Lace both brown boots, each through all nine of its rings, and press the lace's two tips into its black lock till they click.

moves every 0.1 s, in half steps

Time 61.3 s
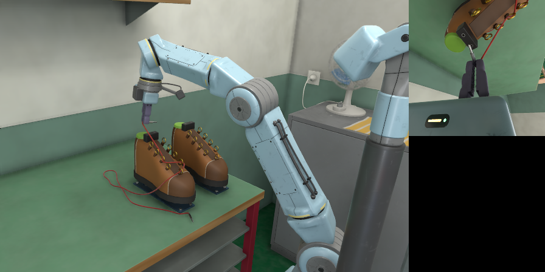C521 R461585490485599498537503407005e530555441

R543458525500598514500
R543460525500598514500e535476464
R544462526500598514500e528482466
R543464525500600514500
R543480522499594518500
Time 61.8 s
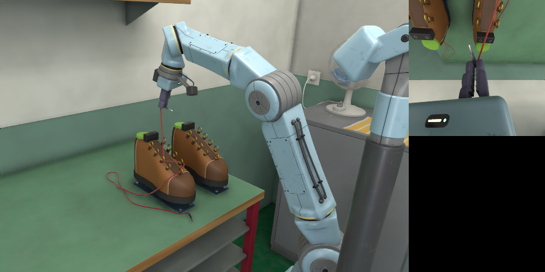C521 R473575497477596516446502416005e540548433

R540500519499586521500
R538514521499582524500
R533524518500576525500
R531528517499572527500
R531530517499572527500
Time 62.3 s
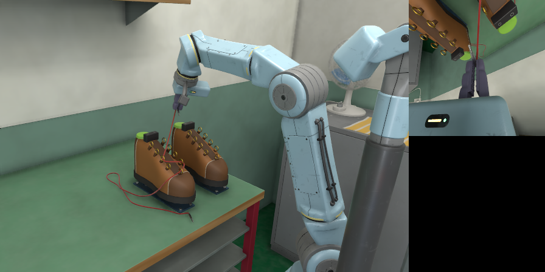C521 R483579502474591534405482475005e552544426

R533530518500572525500
R533528515499570524500
R533528515497570525500
R533528515500570525500
R526536505502568524500
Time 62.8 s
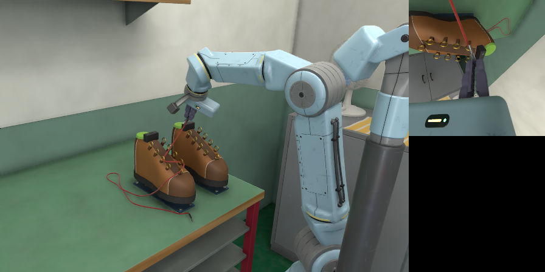C521 R492587507481585549417460538005e559542423

R513542490500558520500e497500483
R491548469503542511500
R470552448504522501500
R464546451504508499500
R471532466
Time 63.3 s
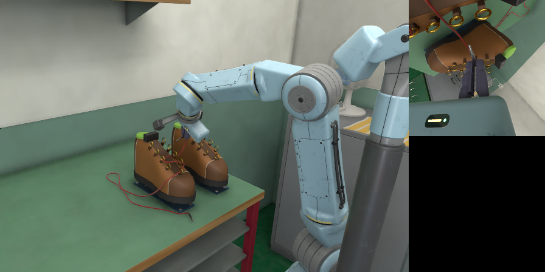C521 R488600498491582556437452561005e555543418

R483518483
hold
hold
hold
hold
R499500499
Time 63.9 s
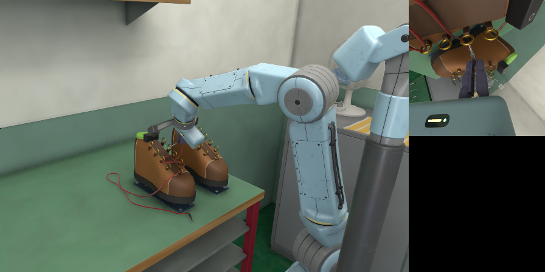C521 R486602496491582556437452561005e553543417

R496502496497498503500
R491504494493496507500
R493508496486492511500
R490512496480486517500
R490510499480484520500
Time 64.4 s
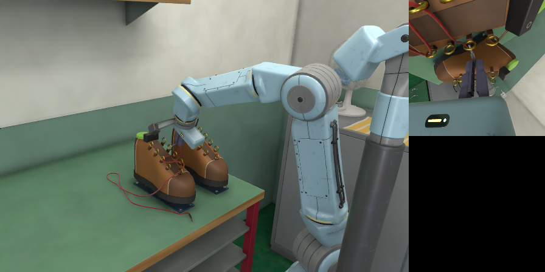C521 R484604495480586547437452561005e555542419

R490508496482486519500
R491506494485490513500
R490504493490492510500
R490502493493494507500
R493500493
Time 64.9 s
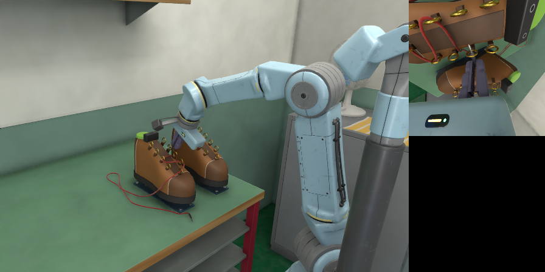C521 R481605493466588534437452561005e558542422

R494500494
R493502493
hold
hold
R500500500
